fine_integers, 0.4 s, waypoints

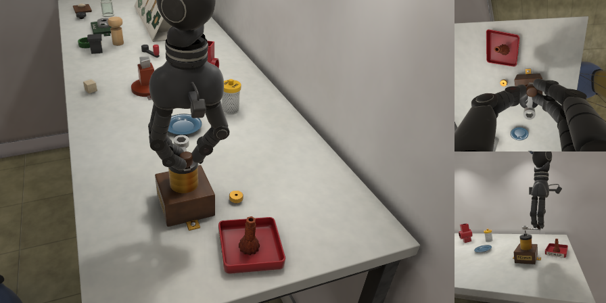R 661 -548 185, 0 7 -100, -94 33 2, 9, tips 0 -17 176, 15 15 177, -15 15 178. Base. Camera 408 -1071 618, 43 68 -59, 85 -53 2
66051,-54772,18504,-17978,25277,855,945,0,-1725,17623,1517,1481,17745,-1517,1460,17830,0,0,0

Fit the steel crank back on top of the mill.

66208,-54719,18330,-17965,25243,811,0,0,-437,17128,1517,511,17359,-1517,181,17321,9,4,2
